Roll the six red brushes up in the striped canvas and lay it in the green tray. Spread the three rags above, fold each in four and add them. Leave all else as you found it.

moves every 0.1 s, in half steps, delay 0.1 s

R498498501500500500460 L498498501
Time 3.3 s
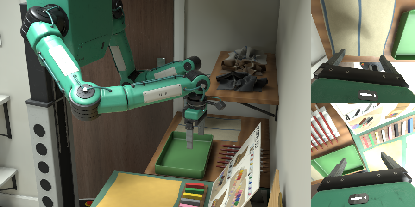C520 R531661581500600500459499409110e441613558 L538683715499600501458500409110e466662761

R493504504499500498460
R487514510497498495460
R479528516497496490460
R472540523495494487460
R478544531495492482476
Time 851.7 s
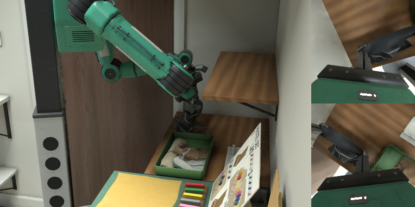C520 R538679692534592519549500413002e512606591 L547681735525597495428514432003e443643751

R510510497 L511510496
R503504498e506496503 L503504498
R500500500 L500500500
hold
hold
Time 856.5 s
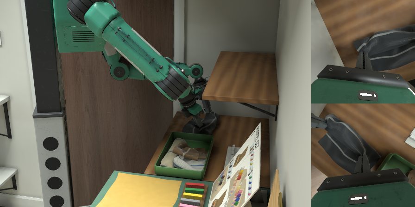C520 R545695691539589523550501413002e509611594 L561696733528595485428511432003e452641749

R470504508496496505500 L478504506506498506500
R470504508497498506500 L478504506504500507500
R471504510497498506500 L477504508504500507500
R473504509498498504500 L477504508506498506500
R476502507498498504500 L481502506505498504500
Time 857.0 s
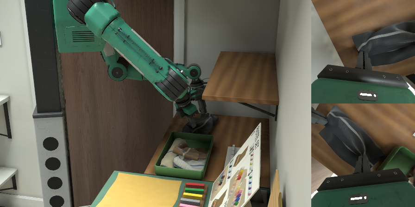C520 R538696694533592521552500415002e509612596 L555698735523597489428509432003e450641749

R481500504 L485502502502500503500
L491500500
hold
hold
hold
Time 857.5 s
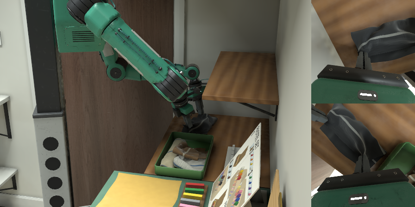C520 R535697694532593520553500415002e509613597 L553698736521597491428509432003e449642750

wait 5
R496502500 L496502500
R493506500500498500500 L494504501501498502500
R491510500 L490510503500496504500
R488512500500498500500e501500506 L488512502
R487514501 L488514502499496503500
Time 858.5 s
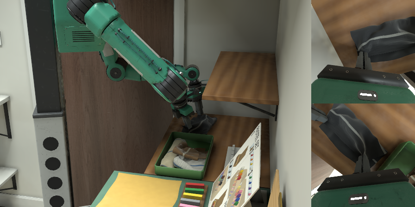C520 R534699695532593521554500416002e508613597 L551701736519598491429508430003e448642749

R488514500500498500500 L486512503498496504500
R488514500 L486512503499496505500
R488512500500496500500 L486512503500496504500
R491510500 L489510501
R493508500 L492508502499498503500
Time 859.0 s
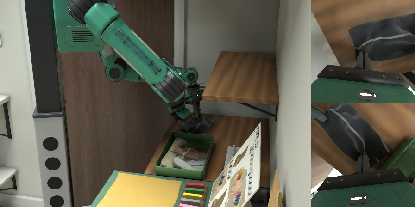C520 R531703695531593521556500417002e507615598 L548704737516598491431505428003e447642749

hold
hold
hold
hold
R499498498500500500538 L497498499500500500533
hold
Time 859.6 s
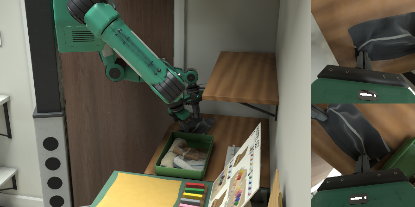C520 R531703695531593521556500417014e507615598 L548705737515598491431504428006e447642749

hold
hold
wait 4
R497492499 L500492500
R497486499 L500486500502500499500
R499478498 L498478501
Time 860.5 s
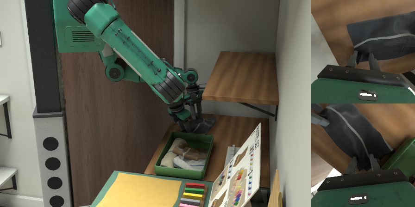C520 R531702695531593521556500417040e507614598 L548704737515598491431504428036e447642749

R499472498 L497472499501500497500
R501470497500498500500 L499468498501502497500
R504472495501496502500 L501470497502504499500
R509472495502490503500 L502470496503508498500
R510474494503486505500 L504472495502510496500
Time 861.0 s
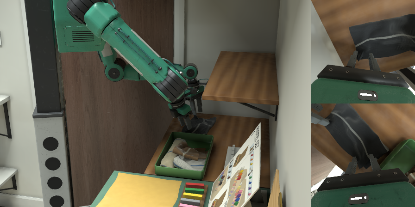C520 R532696694530593522557501418040e509611594 L548697737516598492430506429036e447642750

R510474494503486505500e523468484 L503472494501512497500
R510474494503486505500 L503472494502512499500
R512474493503486505500 L504472495503512498500
R510474494503486505500 L504472495502512496500
R510474494503488505500 L503472494501512497500
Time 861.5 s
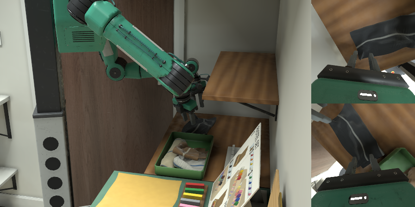C520 R535689692522593528568506427040e514603590 L550690735518598493423509437036e448642752

R510474494503488505500 L503474494501510497500e512496498
R509480495503490505500 L504478495502508499500
R507484496504492502500 L502484496502506499500
R502492496 L500490500
R499496498500498500500 L498496501500502500500
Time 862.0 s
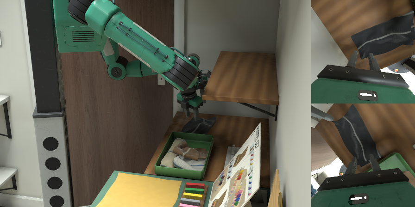C520 R538684691516593532574511433040e516599587 L551685734519598492418511443036e450641752

hold
R498498501
hold
hold
L497498499
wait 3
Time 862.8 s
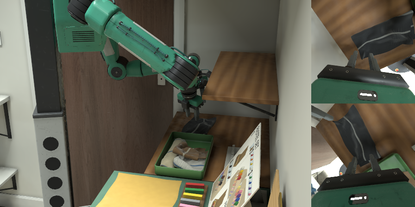C520 R538684691515593532574511434040e516599587 L551685734518598492418511444036e450641753

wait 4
R497500499500498500504 L496484498500500496500
R496500498497496499500 L494470494502498492500
R496500498496494500500 L491452492504498486500
R495502499496492500500 L488440491504498484500
R494504497495492499500 L488432491505496481500
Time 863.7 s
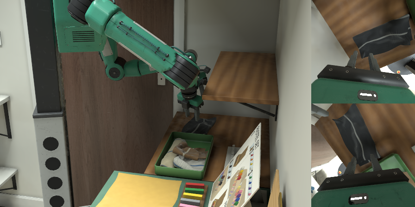C520 R538685690514594531577509436044e517598588 L550676733527596494420519443036e446642753

R494504497495492499500 L487434489503496482500
R494502497495492499500 L489432488504498484500
R494502497496490500500 L488434491504498484500
R494504497496490500500 L488434491505496481500e488504491
R495504499496492498500 L487434489505496481500
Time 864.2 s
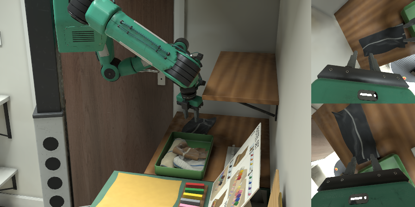C520 R537686689512595527582506443044e518597589 L547659730542591500426534442036e441643752

R494504497496492498500 L489432485505498481500
R494504497496490500500 L492432486504498484500
R496506498496490500500 L497432486504502484500
R496508498495492499500 L500434484503508485500
R494510497495492499500 L502434483504510486500
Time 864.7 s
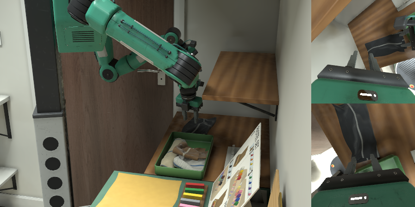C520 R536688689511596525586503449044e519597591 L546641726556583502432548445036e441643752

R494510497497490499500 L505434481504512486500
R494512497497490499500 L506432478504512486500
R494512497496492500500e506496510 L506432478502510487500e531492494
R494512497496492500500e507496512 L506432478502510487500e532492491
R496512498497490499500 L507434480504512486500e532490496
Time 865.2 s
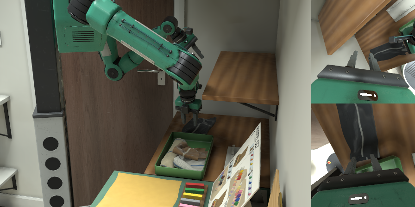C520 R534692688509597522590501456044e520596593 L549623720566576499433557453036e449642751

R494512497497490499500 L511436480504514486500e539488500
R494514497497492499500 L517438477505516488500
R495520496497494499500 L525440474508522493500
R495524496498496501500 L532444475510526494500
R495524496498496501500 L535448473511528496500
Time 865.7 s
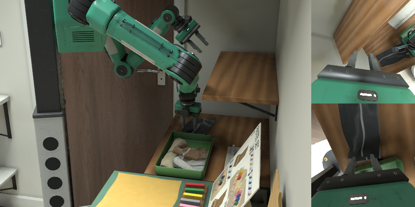C520 R534697687508598521593500463044e519598595 L555608714571570491431566469036e462637753

R495522496498494501500 L533452474511526496500
R495518496 L528460480510522497500
R496512498 L519470485505516497500
R497506499499498498500 L509482492502510499500
hold
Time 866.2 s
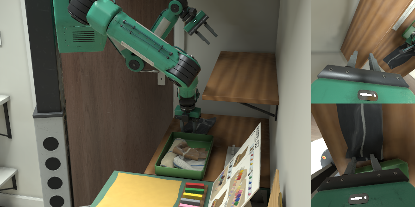C520 R533701686507598520594500466044e519600596 L562599709570569483429569486036e474630754

R497498499500500500500
hold
hold
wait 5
R496500500502500499495
R491504500505500497500
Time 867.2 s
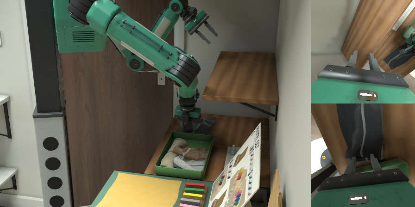C520 R533701686507598520594500466044e518600596 L562599710570569483429569486036e474630754

R488506500510502497500
R487508501511504496500
R488508500
R491510500505500497500
R496510500
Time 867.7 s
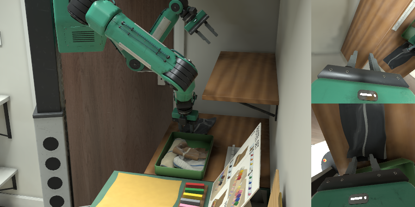C520 R531703686510596526593500464039e515603592 L562599709570569483429569486036e474630754

R497510499
R498506501
R498504501
R497502499
hold
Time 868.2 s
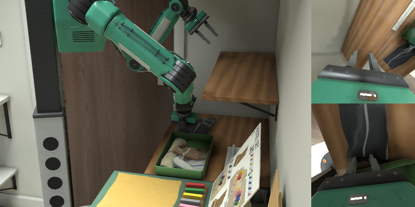C520 R530706686510595528593500464039e515604593 L562599710570569483429569486036e474630754

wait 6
R498502501
hold
R498502501
hold
hold
R498502501500500500497
hold
R498502501500500500497
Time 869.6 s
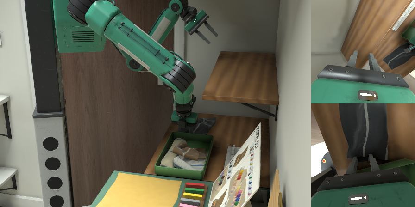C520 R530706686510596528593500464036e515604593 L562599709570569483429569486036e474630754

hold
R497502499500500500497
hold
R497502499500500500497
hold
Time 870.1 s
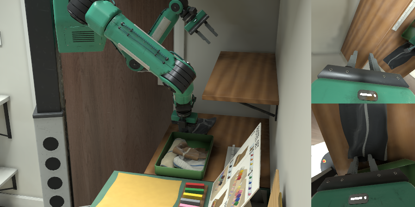C520 R530706686510595528593500465028e515604593 L562599710570569483429569486036e474630754

R497502499500502500497
hold
R497502499500500500497
hold
R497502499498500501497
